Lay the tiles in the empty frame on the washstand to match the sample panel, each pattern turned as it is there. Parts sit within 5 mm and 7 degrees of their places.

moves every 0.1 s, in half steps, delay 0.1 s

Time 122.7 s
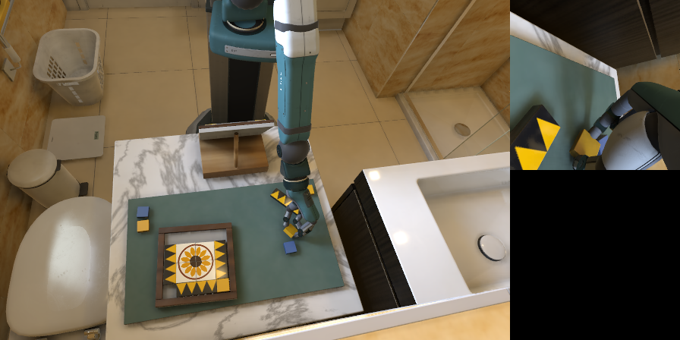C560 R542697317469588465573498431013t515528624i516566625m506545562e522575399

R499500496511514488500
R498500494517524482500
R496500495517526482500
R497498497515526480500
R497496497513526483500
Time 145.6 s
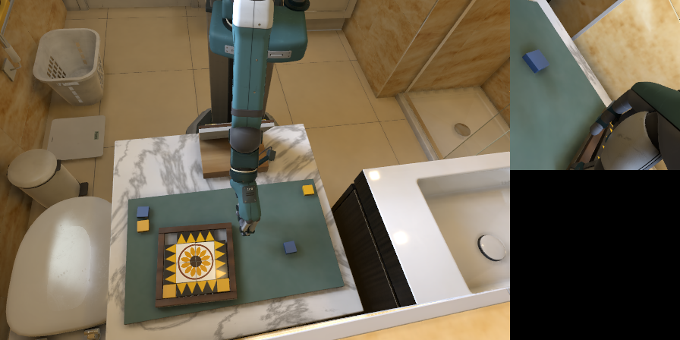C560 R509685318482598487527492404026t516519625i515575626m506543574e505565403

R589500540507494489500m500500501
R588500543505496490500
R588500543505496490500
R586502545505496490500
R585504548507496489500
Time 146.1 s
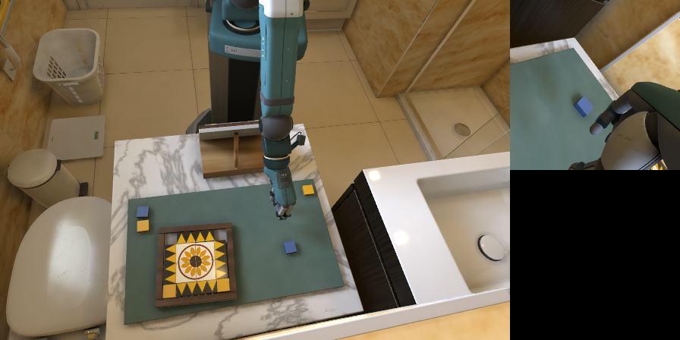C560 R532685329492599492531495405026t516519625i515575626m506543574e514561408

R584504550507496489500
R579508556506500487500
R573512556508504485500
R553514552508508485500
R531514543508512485500
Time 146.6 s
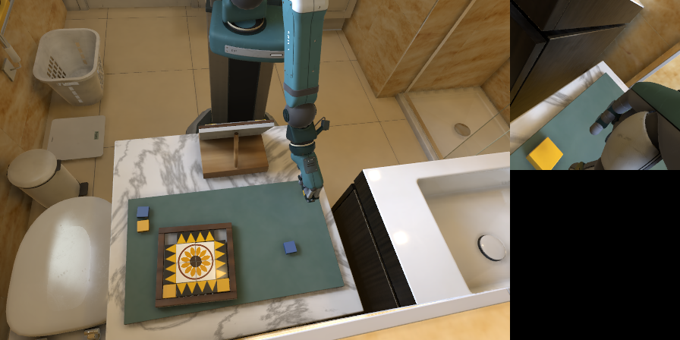C560 R553688343504600498530497405026t516519625i515575626m506543574e523560412

R514508525
R505504509503502497500
hold
hold
R503518501
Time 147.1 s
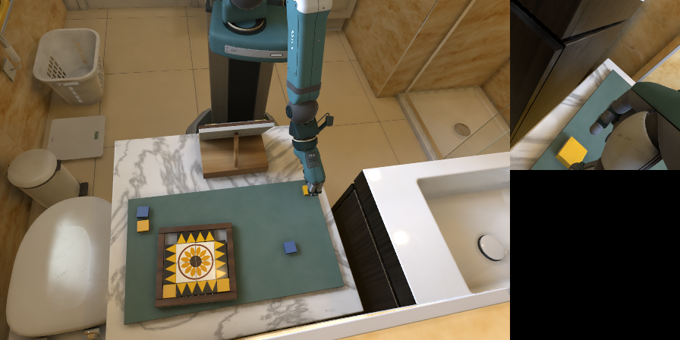C560 R555689348509600501525499403026t516519625i515575626m506543574e525559413

R504534501
R504536499
R502526499
R500514500
hold
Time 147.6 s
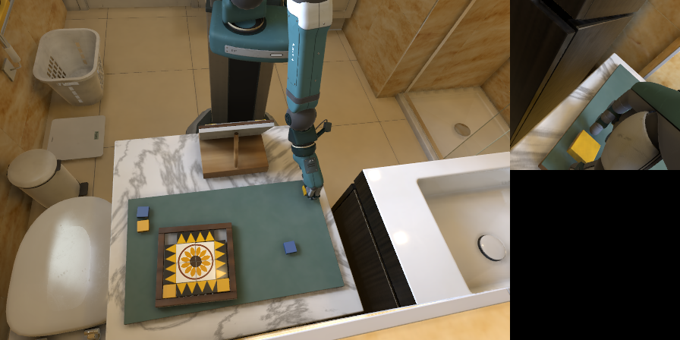C560 R556696348509600501525499403026t516519625i515575626m506543574e527564409

R500500500
Rt500506500i500494500
hold
Ri500494500
Rt500505500i500493500
Rt499505500i500493500
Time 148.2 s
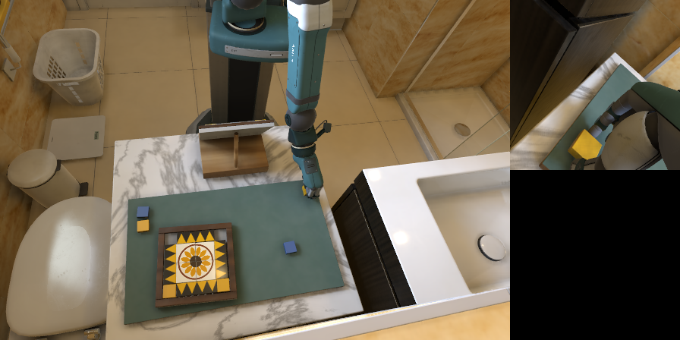C560 R556697348509600501525499403018t516524625i515570626m506543574e527565408

Rt499505500i500496500
Rt500504499i501495499m500500499
Rt500508497i501491497m500500497
R500500500499498503500t501508497
R503500501496488508500t501511497i501489497m500500497
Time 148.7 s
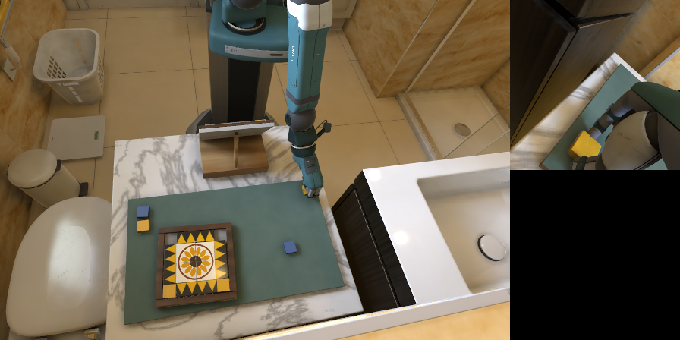C560 R556697348509600501525499403015t515525625i515566626m506543573e527565408

R503500501494478515500t501511498i501490498m500500497
R503500501494472519500m500500497
R504500501492470520500
R505500503491472518500t501510498m500500497
R503500503491472518500
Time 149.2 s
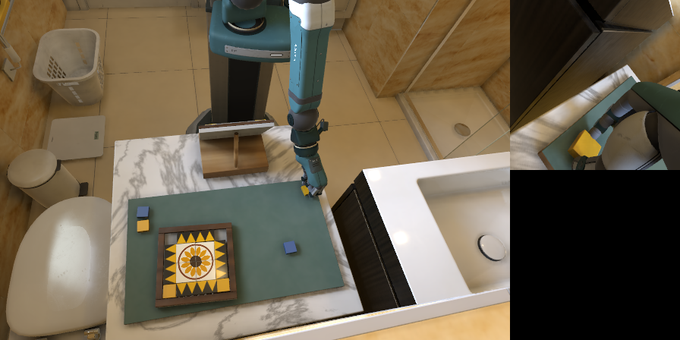C560 R556697348496600496544498410014t515526624i515566626m507543569e528564409

R503500503489472518500
R503502503487472517500m500500497
R501502504487472517500
R502502506487474517500
R502502506484474516500i502489497m500501498
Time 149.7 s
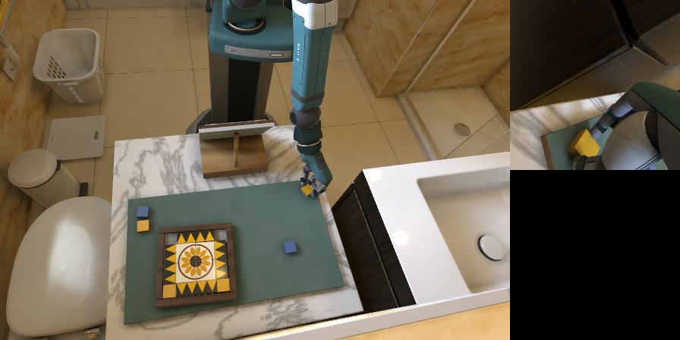C560 R557697348482597482567498426014t516526624i515566626m507543565e530564409

R501502504482474516500
R501504504482476514500
R499504504483480512500
R498502501497494503500
R499500498510512492500
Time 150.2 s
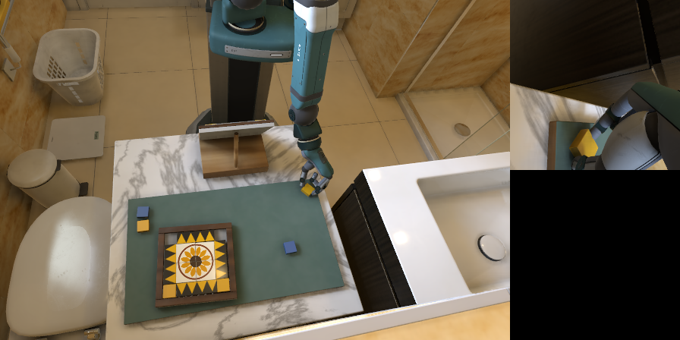C560 R557697349476589462582498443014t516526624i515566626m507544563e531566409

R499498496515520489500
R499498496515522487500
R501498496515522487500
R499498496515522487500
R499498496513522487500
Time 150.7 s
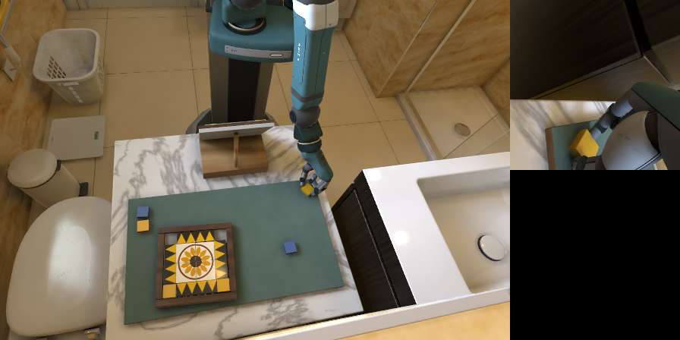C560 R557697349480595477572498430015t515526624i515566626m507544563e530565409

R499496496510520486500
R497482499506514492500
R493468498
R474458485500506500500
R450456470500512500500
